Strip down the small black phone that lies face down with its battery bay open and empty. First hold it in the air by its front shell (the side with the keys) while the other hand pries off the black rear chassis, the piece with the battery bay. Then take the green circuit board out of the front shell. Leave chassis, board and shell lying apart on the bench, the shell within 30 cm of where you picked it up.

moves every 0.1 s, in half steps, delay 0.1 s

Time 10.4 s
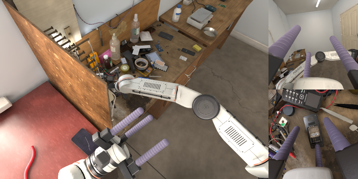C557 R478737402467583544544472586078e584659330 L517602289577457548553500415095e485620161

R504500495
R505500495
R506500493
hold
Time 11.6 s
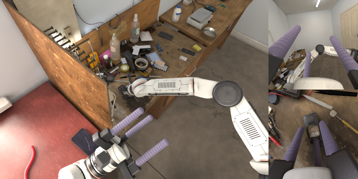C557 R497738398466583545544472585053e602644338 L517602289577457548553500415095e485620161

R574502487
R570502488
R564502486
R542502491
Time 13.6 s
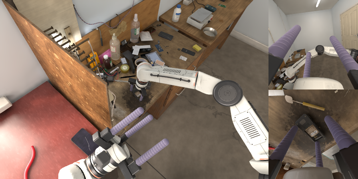C557 R518738395496599509574497567088e603646339 L517602289577457548553500415095e486619162

R505512497485514494500
R502514499492508498500
R502514499
R502508499
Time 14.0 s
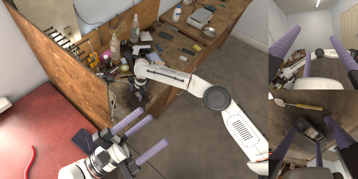C557 R518741395500600500580500561088e597655338 L517602289577457548553500415095e486619162

hold
hold
hold
R504502499500502500492
R504498501500504500490
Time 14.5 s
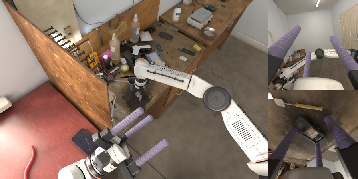C557 R518741395500600500580500561088e596655338 L517602289577457548553500415095e486619162

R504496501500502500463
hold
hold
hold
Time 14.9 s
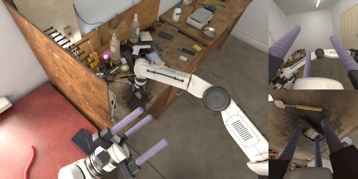C557 R519741395500600500580500559064e596655338 L517602289577457548553500415095e486619162

hold
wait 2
R503482497
R505462495e506494502 L502498499498500499500
R507438491500494506500 L504498499495502495500
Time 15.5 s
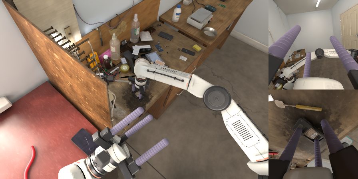C557 R519740395500600500580500559063e597654338 L517602289577457548553500415095e486619162

R506424485501484513500 L506500500489502487497
R505424483501478519500 L507504504485502479500
R506438479502474521500 L507504506482502476500
R506452479502472523500 L506508508480502474500
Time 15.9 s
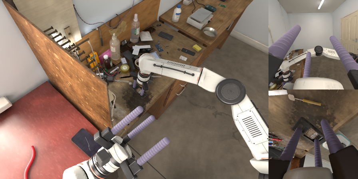C557 R519725393491600501574506567063e607644340 L517602289573453550551489415093e485620160

R506458479502470523500 L504510509480502474500
R503458480502470523500 L503514511480504474500
R504458478500472523500e558510516 L503516511480504476500e499504504
R506460477500472523500 L503518511478504475497e499502504
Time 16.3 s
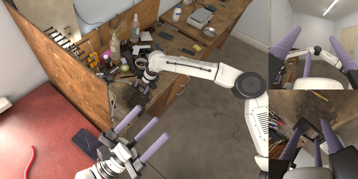C557 R520715389474597499555515582063e623639344 L518605292564448556544466417092e484622159

R506462477502470523500 L505520514478504475500e496504505
R504460476502470523500 L503524513480504476500e494506507
R504464476502472523500 L502526515478504473500e495508509
R506464477502472523500 L502526515478506473500
